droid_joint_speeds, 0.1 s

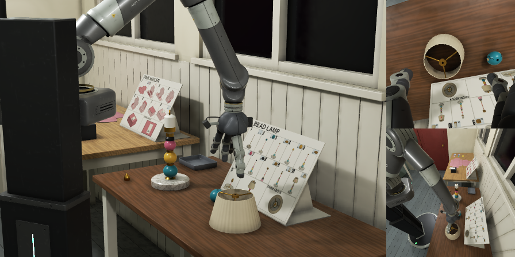R joints 47 45 -4 110 0 30 -101, 378 -388 202, 0 1 -100, 80 59 0, 152, tips 0 -89 176, 30 125 157, 0 86 178, -30 122 159. Torso joints 904. Base. Camera -1378 -1000 749, 90 38 -23, 39 -92 0

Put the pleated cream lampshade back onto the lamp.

[0.16, 0.38, 0.06, -0.19, 0.04, -0.22, -0.04, 0.00, 0.000, 0.000, 0.000, 0.000, 0.000, 0.000, 0.000, 0.000, 0.000, 0.000, 0.000, 0.000, 0.000, 0.000, 0.000, 0.00]
